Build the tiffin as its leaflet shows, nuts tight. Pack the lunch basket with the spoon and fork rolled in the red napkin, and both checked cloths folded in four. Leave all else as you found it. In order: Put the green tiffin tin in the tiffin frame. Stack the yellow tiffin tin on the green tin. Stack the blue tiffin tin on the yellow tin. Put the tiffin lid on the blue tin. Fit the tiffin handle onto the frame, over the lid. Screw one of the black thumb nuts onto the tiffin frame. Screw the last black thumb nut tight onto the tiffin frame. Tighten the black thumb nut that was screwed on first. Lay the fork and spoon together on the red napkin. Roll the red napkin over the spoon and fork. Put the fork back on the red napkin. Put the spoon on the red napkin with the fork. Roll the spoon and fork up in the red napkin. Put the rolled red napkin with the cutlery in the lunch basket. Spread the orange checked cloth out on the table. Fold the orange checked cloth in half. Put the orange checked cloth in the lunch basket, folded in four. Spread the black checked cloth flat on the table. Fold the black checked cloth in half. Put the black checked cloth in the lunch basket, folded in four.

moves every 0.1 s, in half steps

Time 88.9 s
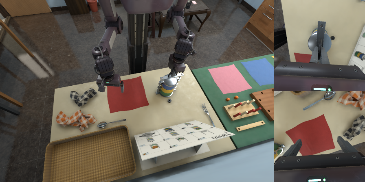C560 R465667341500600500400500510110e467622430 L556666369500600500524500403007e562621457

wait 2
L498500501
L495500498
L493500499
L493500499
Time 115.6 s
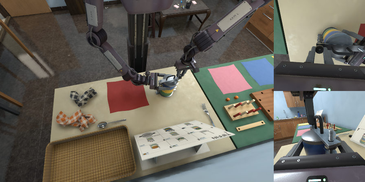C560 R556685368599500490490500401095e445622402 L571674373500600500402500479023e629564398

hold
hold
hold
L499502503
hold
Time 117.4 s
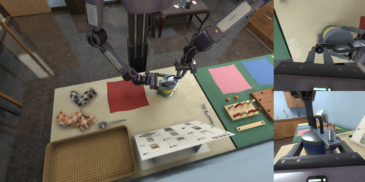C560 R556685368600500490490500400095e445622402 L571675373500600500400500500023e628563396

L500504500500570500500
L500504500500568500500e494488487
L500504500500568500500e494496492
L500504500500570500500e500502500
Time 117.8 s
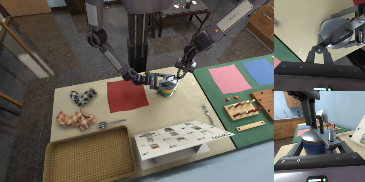C560 R556685368600500490490500400095e445622402 L572675373500600500414500550023e628561395

L500504500500570500500
L498504501500570500500e496504497
L497504499500568500500e498508501
L497504499500568500500
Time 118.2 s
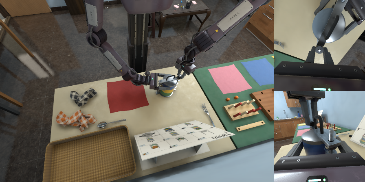C560 R556685368600500490490500400095e445622402 L572675373500600500450500587023e628561395

L497504499500564500500
L497504499500540500500
L498504501500516500500
hold
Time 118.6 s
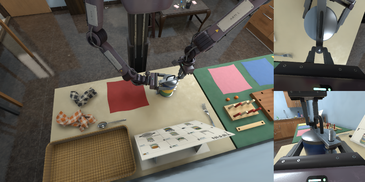C560 R556685368600500490490500400095e445622402 L572675372500600500479500598023e627560394

hold
L498504501500526500500e499510503
L497504499500552500500
L497504499500562500500
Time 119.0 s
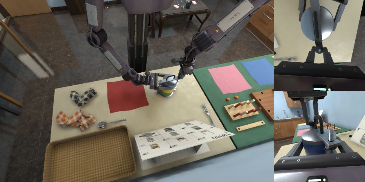C560 R556685368600500490490500400095e445622402 L572675372500600500499500600023e628560395

L496504500502564499500e498506496
L496504500502564499500
L496504500500562500500
L496504500500564500500e495500494
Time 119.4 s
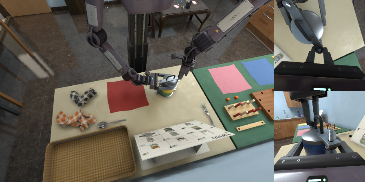C560 R556685368600500490490500400095e444622402 L572675372500600500545500589023e627560394

L495504498500564500500e499512503
L496504500500564500500
L496504500500562500500
L494504501500564500500e495502494
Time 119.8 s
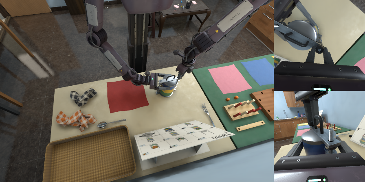C560 R556685368600500490490500400095e445622402 L572675372500600500581500559023e627560394

L494504501500564500500e497508499
L494504501500564500500
L494504501500562500500
L494504501500564500500e497508499
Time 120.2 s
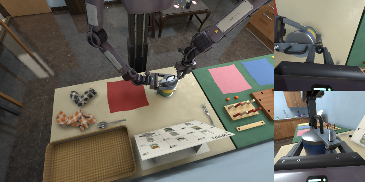C560 R556685368600500490490500400095e445622402 L572675371500600500599500515023e626559393

L494504501500560500500
L494504501500536500500
hold
hold
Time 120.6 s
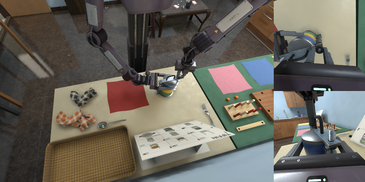C560 R556685368600500490490500400095e445622402 L571675371500600500599500487023e626560393

L495504503500528500500
L493504504500556500500e496506497
L493504504500564500500e499512503
L493504504500562500500
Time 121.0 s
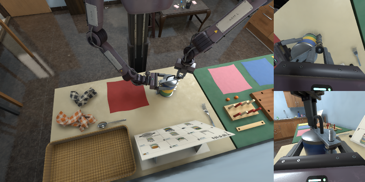C560 R557685368600500490490500400095e445622402 L571675371500600500590500456023e627560393

L493504504500562500500
L493504504500564500500e497508499
L493504504502564499500e497512499
L494504505500564500500e494498492
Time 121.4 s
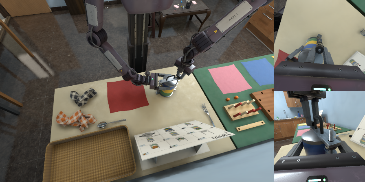C560 R557685368600500490490500400095e445622402 L571675372500600500559500420023e626561393

L494504505500564500500e496502496
L494504505500564500500e498508501
L496504504501562502500e500502500
L496502504501562502500e498504501
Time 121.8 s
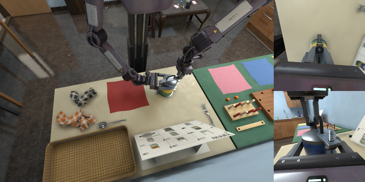C560 R557685368600500490490500400095e445622402 L571675372500600500516500401023e626560393

L496502504500564500500e502508504
L496502504500564500500
L496502506501564502500
L496502506502560499500
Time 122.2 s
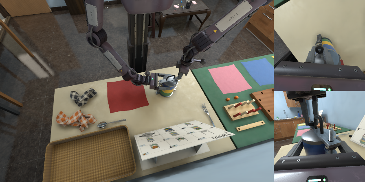C560 R556685368600500490490500400095e445622402 L571675373500600500468500405023e626560393

L496502504502536499500
L497502504501512502500
hold
hold
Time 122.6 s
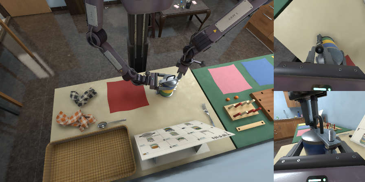C560 R556685368600500490490500400095e444622402 L571675373500600500454500411023e626559392

L497502504500516500500
L497502504500530500500
L497502504501522502500
hold
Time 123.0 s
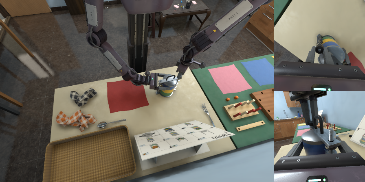C560 R556685368600500490490500400095e444622402 L571675373500600500442500419023e626558391

hold
L497502504500500500510
hold
hold
hold
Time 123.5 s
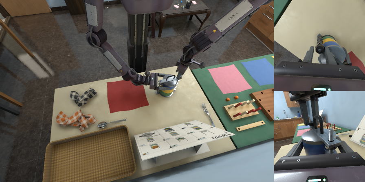C560 R556685368600500490490500400095e444622402 L571675373500600500442500419033e625558391

hold
L501496497
L504494496
hold
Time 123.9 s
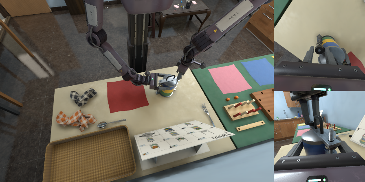C560 R556685368600500490490500400095e444622402 L571675372500600500442500419033e626558392

hold
hold
L499498503500456500500
L499498503500412500500
L498500501500396500500
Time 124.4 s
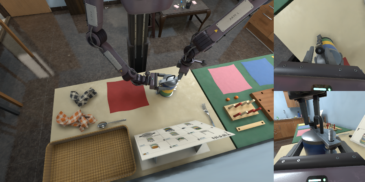C560 R556685368600500490490500400095e444622402 L571675372500600500471500404033e627560394

L498500501500394500500
L498498501500396500500
L499498503500396500500e504516512
L499500503500394500500
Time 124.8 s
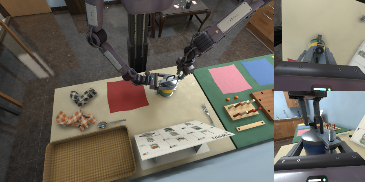C560 R556685368600500490490500400095e444622402 L571675372500600500549500413033e629564397

L498500501500394500500
L496498502499394498500
L499498503499396498500
L499500503500396500500
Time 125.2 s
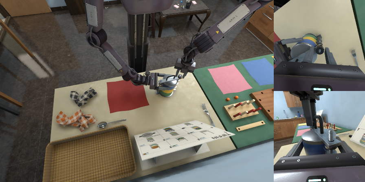C560 R556685368600500490490500400095e444622402 L571675372500600500597500475033e630569401

L498500501500394500500e503512510
L498498501500396500500
L496498502500396500500
L496500502500394500500
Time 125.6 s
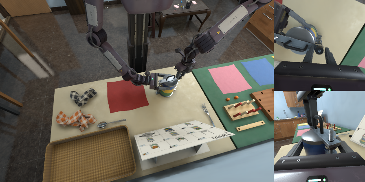C560 R556685368600500490490500400095e445622402 L571675372500600500585500553033e630572404

L498498501499394498500
L499498503499396498500e498512505
L499498503500396500500
L498500501500394500500
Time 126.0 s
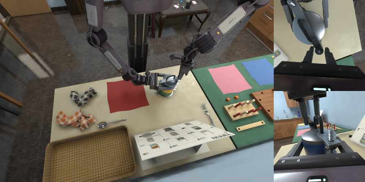C560 R556685368600500490490500400095e444622402 L571675372500600500521500598033e630575406

L498500501500394500500
L496498502500396500500
L498498501500396500500e498508505
L498498501500394500500
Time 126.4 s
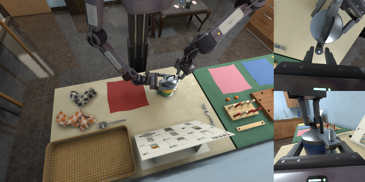C560 R556685368600500490490500400095e445622402 L571675372500600500443500582033e630579409

L499500503500394500500
L499500503500394500500
L498498501500396500500
L496498502500396500500e496510504
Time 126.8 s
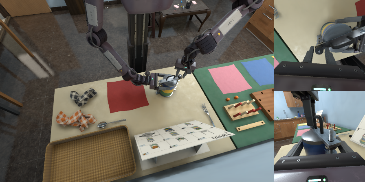C560 R556685368600500490490500400095e445622402 L571675372500600500401500516033e630582412

L496498502500402500500
L498498501500440500500
L499500503500480500500
hold
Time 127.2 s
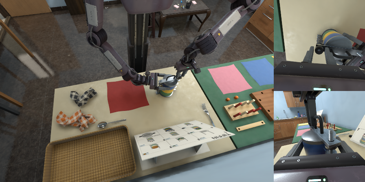C560 R556685368600500490490500400095e445622402 L571675372500600500405500469033e629583413

L498498501499500498500
hold
hold
L496498502500500500467
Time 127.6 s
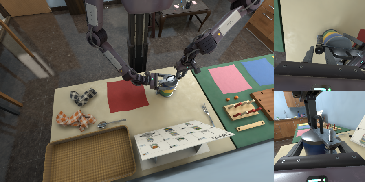C560 R556685368600500490490500400095e445622402 L571675372500600500405500469033e629583412

hold
hold
hold
hold
hold
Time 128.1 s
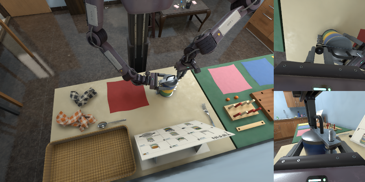C560 R556685368600500490490500400095e445622402 L571675372500600500405500469024e629583412

hold
hold
L496500502
L496502502
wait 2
L496502502500536500500
L496502502500570500500
L496502502500580500500
